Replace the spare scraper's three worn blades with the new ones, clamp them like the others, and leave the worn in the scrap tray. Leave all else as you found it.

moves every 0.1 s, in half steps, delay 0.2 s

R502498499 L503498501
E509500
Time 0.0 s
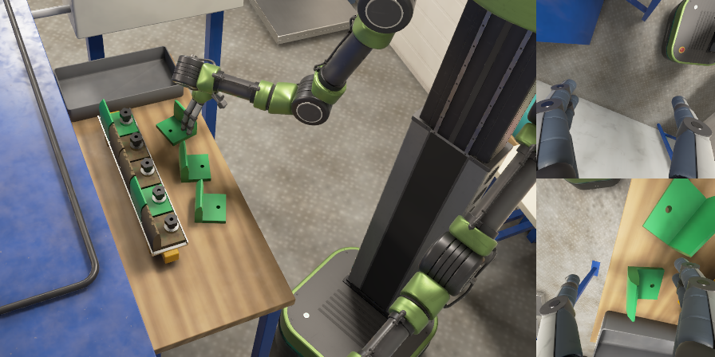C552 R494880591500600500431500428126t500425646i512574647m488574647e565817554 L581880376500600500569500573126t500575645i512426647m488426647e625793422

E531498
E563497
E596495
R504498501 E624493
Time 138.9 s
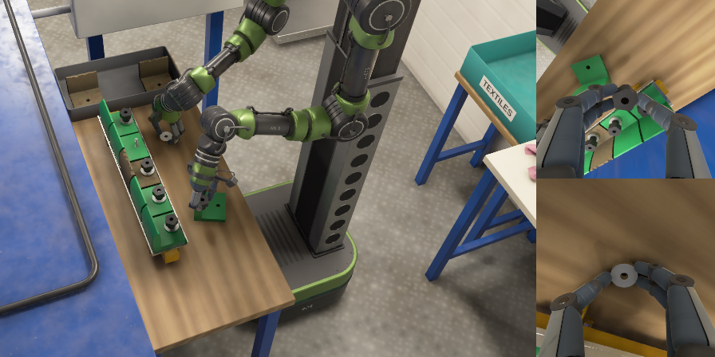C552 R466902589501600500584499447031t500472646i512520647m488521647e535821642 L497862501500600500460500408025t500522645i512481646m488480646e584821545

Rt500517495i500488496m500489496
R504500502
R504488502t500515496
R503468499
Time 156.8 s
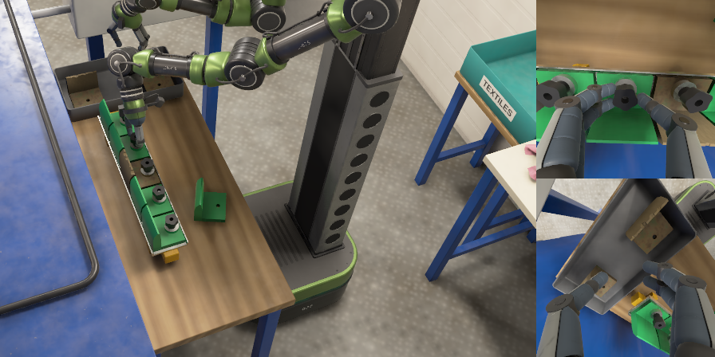C552 R434862641500600500595500469048t500467646i512532647m488532647e535821645 L447877564500600500537500407026t500522645i512479646m488479646e521796560

L502498501500558500500t500476490
L502498501500572500500
L503498499500578500500
L504498500500580500500
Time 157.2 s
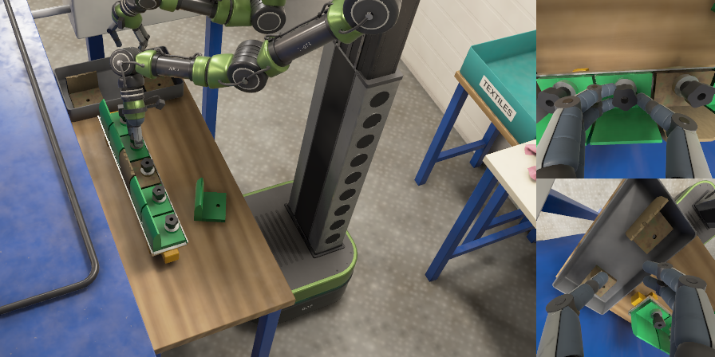C552 R434862641500600500595500469048t500467646i512532647m488532647e535821645 L447877564500600500523500403025t500522645i512479646m488480646e523798560

L504498500499580502500
L504498500499580502500
L504498500499580502500
L504498500500580500500
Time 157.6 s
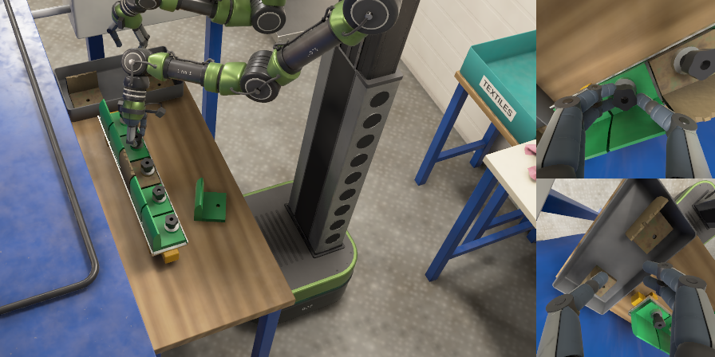C552 R434862641500600500595500469048t500467646i512532647m488532647e535821645 L447877564501600500480500402025t500522645i512479646m488480646e532805558

L504498500500566500500
L504498500500542500500
hold
hold
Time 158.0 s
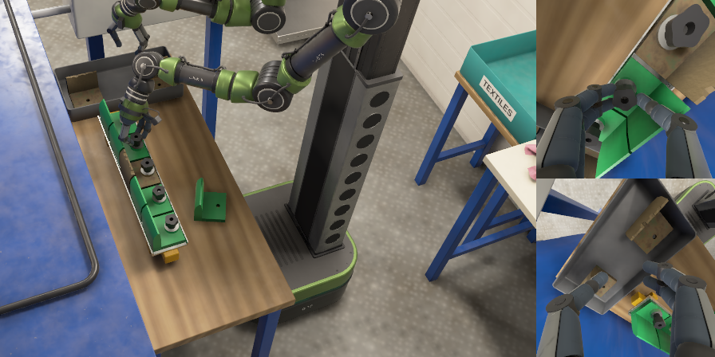C552 R434862641500600500595500469048t500467646i512532647m488532647e535821645 L447877564500600500441500419025t500522645i512479646m488480646e540810556

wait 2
Lt500487496i500509497m500509497
Lt500501500i500501500m500501500
Lt500501500i500499500m500499500
Lt500502500i500497500m500497500
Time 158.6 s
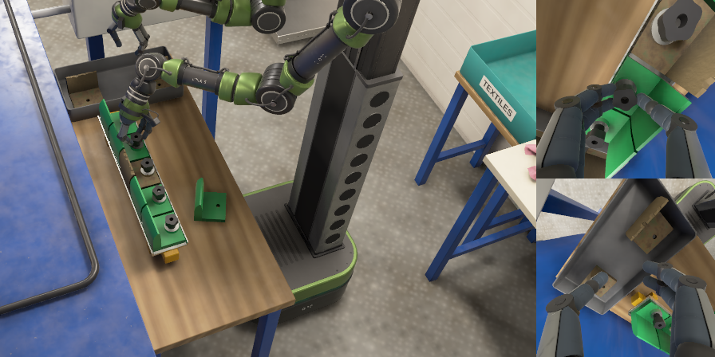C552 R434862641500600500595500469048t500467646i512532647m488532647e535821645 L447877564500600500436500423026t500522645i512479646m488480646e541810555

Lt500502500i500496500m500496500
L500498500500502500500t500504500i500494500m500494500
Lt500505500
Lt500506500
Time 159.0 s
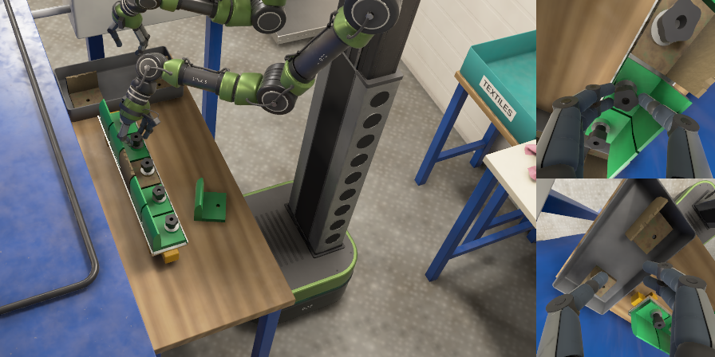C552 R434862641500600500595500469048t500467646i512532647m488532647e535821645 L447877564500600500435500424032t500525645i512477646m488476647e542811555

Lt500506500
Lt500506500
Lt500506500
Lt500506501
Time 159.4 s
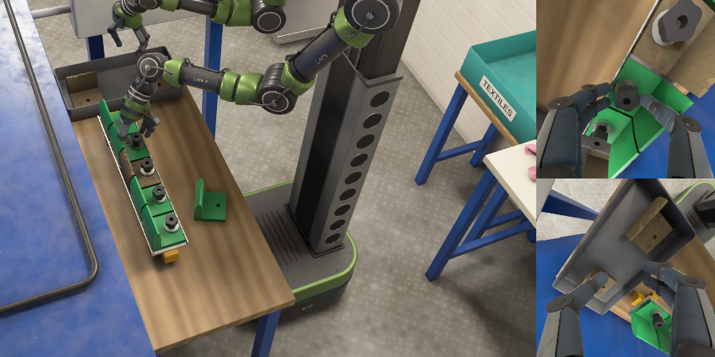C552 R434862642500600500595500469048t500467646i512532647m488532647e535821645 L447877565500600499434500425039t500528645i512472646m488472647e542811555

L497496497500486500500t500506501
L497496497500458500500t500506501
L497498497500430500500t500506501
L500500496500414500500
L502500496500424500500t500501500
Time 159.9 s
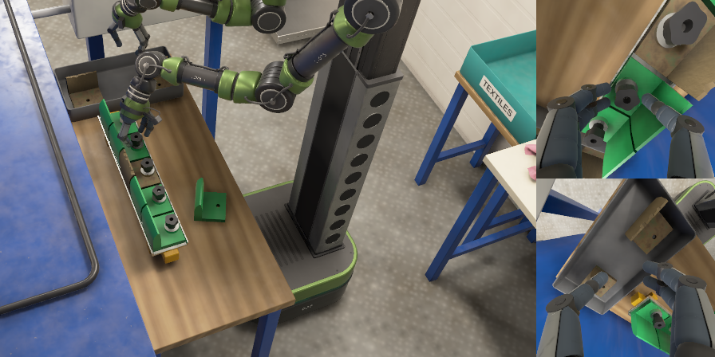C552 R434862641500600500595500469048t500467646i512532647m488532647e535821645 L447877565500600499444499417043t500532646i512472646m488472647e540810556

L503498497500452500500t500496500
Lt500495499
hold
hold
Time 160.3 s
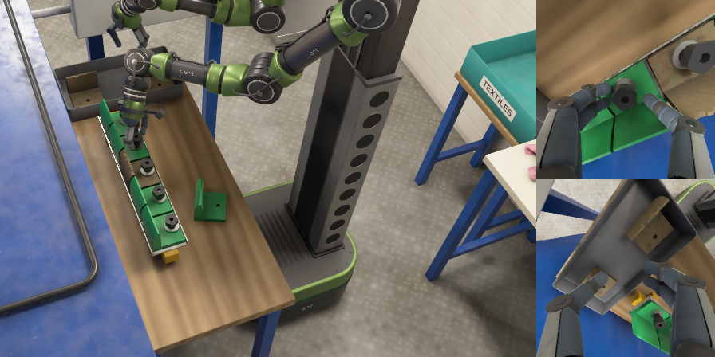C552 R434862641500600500595500469048t500467646i512532647m488532647e535821645 L447877564500600500479500402044t500533646i512472646m488472647e533805558

L503498499t500499500
Lt500496500i500503500m500504500
Lt500496500i500504500m500505500
Lt500496500i500504500m500505500
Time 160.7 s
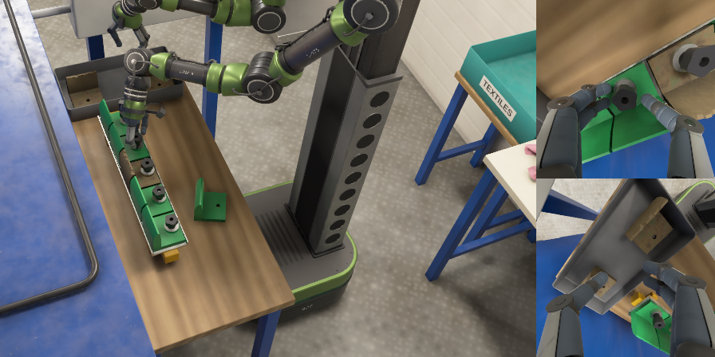C552 R434862641500600500595500469048t500467646i512532647m488532647e535821645 L447877564500600500481500402041t500530645i512472646m488472647e532805559

Lt500496500i500504500m500505500
Lt500496500i500504500m500505500
Lt500499500i500504500m500505500
Lt500501500i500504500m500500499
Lt500495499i500503500m500504499
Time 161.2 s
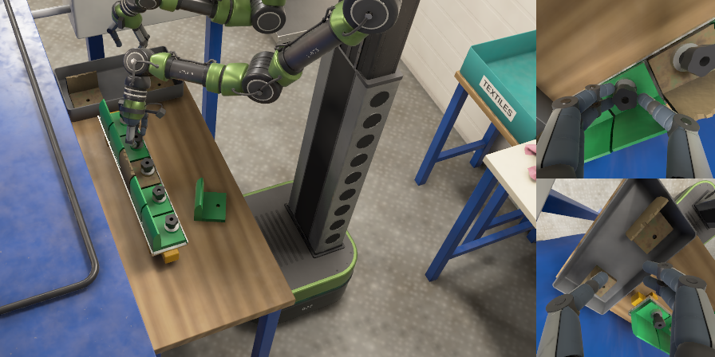C552 R434862641500600500595500469048t500467646i512532647m488532647e535821645 L447877564500600500481500402030t500525645i512478646m488478647e532805559

Lt500485495i500509497m500511496
Lt500477491i500515494m500518494
L503498499500504500500t500476490i500517493m500520493
L503498499500518500500i500517494
L503498499500534500500
L503498499500548500500
L503498499500550500500
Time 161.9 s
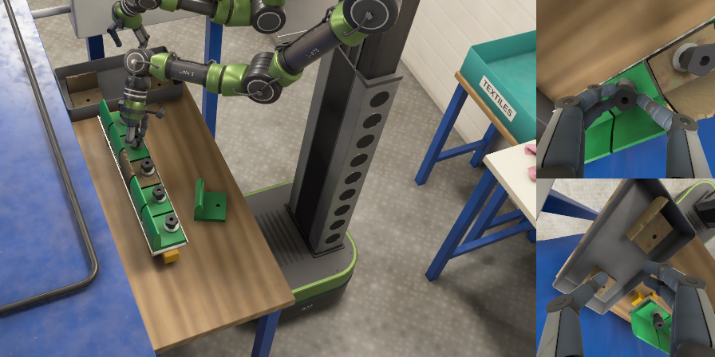C552 R434862641500600500595500469048t500467646i512532647m488532647e535821645 L447877564500600500478500402026t500523644i512480646m488479646e533805558

L503496499500538500500
hold
hold
hold
